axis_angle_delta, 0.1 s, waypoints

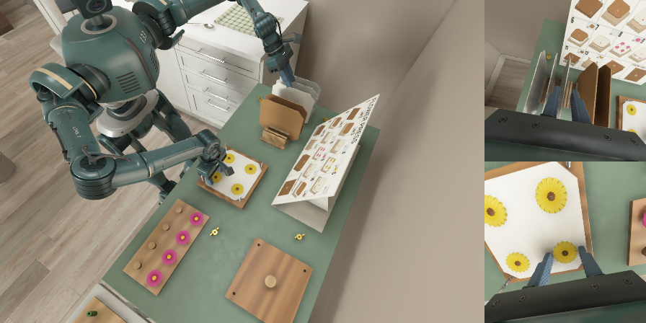R 446 -117 881, 0 0 -100, -5 -100 0, 50. L 556 284 1050, 57 -3 -82, -6 -100 0, 22. Base. Camera 739 -449 1680, -25 46 -85, 89 46 -1

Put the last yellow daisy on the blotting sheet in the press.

right position: 0.0 0.0 -0.1; rotation: -0.08 0.49 -0.87 0.5; gripper: 5.8
left position: 0.0 0.0 0.0; rotation: 0.00 -0.31 -0.95 0.3; gripper: 2.3
base: 0.0 0.0 0.0
